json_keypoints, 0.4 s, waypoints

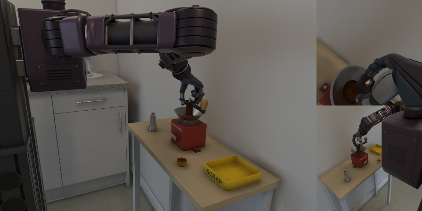R 478 -98 173, 0 5 -100, 100 2 0, 45, tips 13 11 104, 20 68 105, 6 68 105, -8 33 55, -18 33 50. Base. Camera 42 -771 386, 40 87 -28, 91 -41 1
{"arm": {"points": [477.6, -104.6, 293.0, 445.4, -99.1, 173.1, 510.1, -97.8, 173.2], "thumb": [12.8, 10.6, 104.3], "index": [19.8, 67.6, 105.0], "middle": [5.8, 68.2, 105.2], "ring": [-8.2, 33.5, 55.4], "little": [-17.9, 33.0, 50.1]}, "base": [0.0, 0.0, 0.000]}

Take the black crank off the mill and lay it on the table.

{"arm": {"points": [477.5, -104.9, 293.3, 452.3, -99.2, 173.4, 503.1, -98.2, 173.5], "thumb": [12.9, 17.8, 104.3], "index": [19.8, 60.2, 105.0], "middle": [5.8, 59.6, 105.2], "ring": [-8.2, 33.5, 55.7], "little": [-17.8, 33.2, 49.5]}, "base": [-0.1, -0.1, 0.000]}
